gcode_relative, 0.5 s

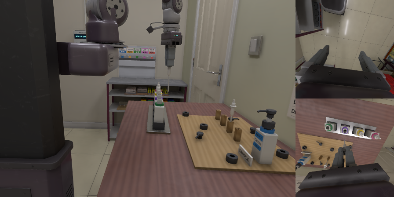R 234 -414 264, 0 -2 -100, 95 31 0, 12. L 442 246 273, 0 0 -100, 0 100 0, 94. Base. Camera -554 -312 310, 97 -2 -25, -1 -100 4

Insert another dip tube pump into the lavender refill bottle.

T1 G91 G1 X-2.8 Y31.3 Z1.8 A0.1 B-0.1 C0.0 S7.7
